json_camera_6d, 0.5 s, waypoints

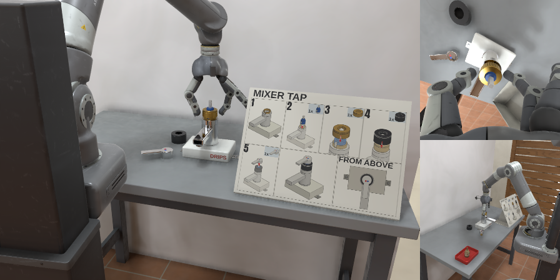R -1 -101 1224, -1 93 38, 99 -5 14, 59, tips 0 -42 176, 30 124 157, 0 40 178, -30 124 157. Camera 528, 1 -93 -38
{"arm": {"position": [-0.001, -0.101, 1.224], "rotation": [-0.145, -0.373, 0.916, 0.989, -0.048, 0.138], "gripper": 0.059, "thumb": [0.000, -0.042, 0.176], "index": [0.030, 0.124, 0.157], "middle": [0.000, 0.040, 0.178], "ring": [-0.030, 0.124, 0.157]}}

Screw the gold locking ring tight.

{"arm": {"position": [-0.001, -0.101, 1.223], "rotation": [-0.944, -0.133, 0.304, 0.331, -0.352, 0.875], "gripper": 0.059, "thumb": [0.000, -0.042, 0.176], "index": [0.030, 0.124, 0.157], "middle": [0.000, 0.041, 0.178], "ring": [-0.030, 0.125, 0.157]}}
